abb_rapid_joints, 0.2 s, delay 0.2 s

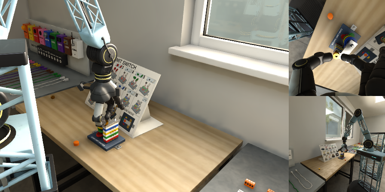R joints 66 18 0 140 0 22 -28, 229 -374 116, 0 0 -100, 79 -61 0, 22, tips 0 -24 158, 30 124 157, 0 21 160, -30 119 162. Torso joints 550. Camera -610 -166 636, 83 -37 -43, -39 -92 3
MoveAbsJ [65.5,17.7,0.0,139.8,-0.3,22.3,-27.6], vmax, fine, tool0;
g_MoveTo 21.8;
Set_thumb [0.0,-23.9,157.8];
Set_index [30.3,124.3,157.0];
Set_middle [0.0,21.3,160.1];
Set_ring [-30.3,118.7,162.2];
Set_torso [549.7];

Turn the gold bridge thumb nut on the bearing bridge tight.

MoveAbsJ [77.8,18.0,13.3,140.0,-10.5,22.5,-66.8], vmax, fine, tool0;
Set_thumb [0.0,-24.1,157.8];
Set_index [30.3,123.5,157.7];
Set_middle [0.0,20.9,160.0];
Set_ring [-30.3,124.3,156.6];
